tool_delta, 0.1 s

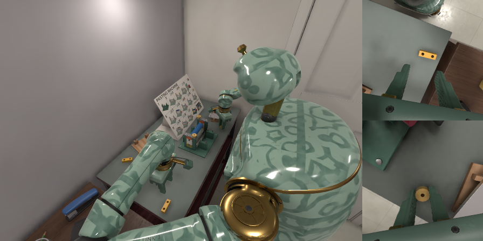R 239 693 837, 0 100 0, -32 0 95, 23. L -73 562 350, 0 100 0, -40 0 -92, 44. Base. Camera 1514, -2 61 79, 100 3 0

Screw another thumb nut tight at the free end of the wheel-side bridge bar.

R504500477500500487492 L500500500
